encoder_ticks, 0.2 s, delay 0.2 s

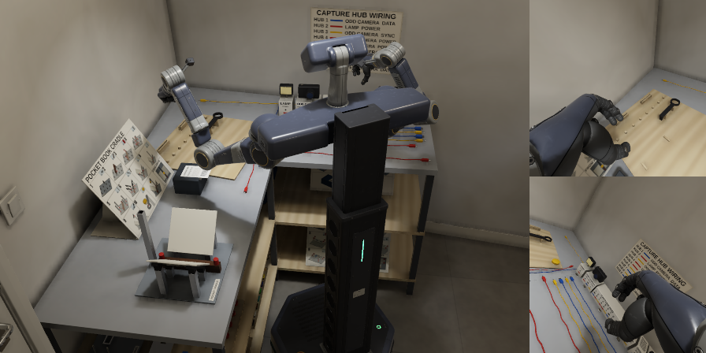R joints 65 75 -23 126 69 -111 30, 402 -300 380, 34 0 -94, 94 1 34, 38, tips 15 20 124, 24 73 125, 7 73 125, -10 40 66, -22 39 60. L joints 32 70 -2 78 25 -104 22, 601 386 349, 25 -37 -89, -88 -47 -6, 38, tips 15 -21 125, 23 -73 126, 6 -74 125, -10 -40 66, -21 -39 59. Torso joints 558. Base. Camera -1173 666 1260, 76 -26 -60, -36 -93 -5
2784,2897,1786,3476,2833,780,2388,38,15,20,124,24,73,125,7,73,125,-10,40,66,-22,39,60,2409,2845,2026,2936,2335,869,2297,38,15,-21,125,23,-73,126,6,-74,125,-10,-40,66,-21,-39,59,558,0,0,2048

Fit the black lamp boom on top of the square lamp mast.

2784,2898,1786,3476,2833,780,2388,38,15,20,124,24,73,125,7,73,125,-10,40,66,-21,39,60,2410,2844,2026,2937,2335,869,2297,38,15,-20,125,23,-73,126,6,-74,125,-10,-40,65,-21,-39,59,558,0,0,1921
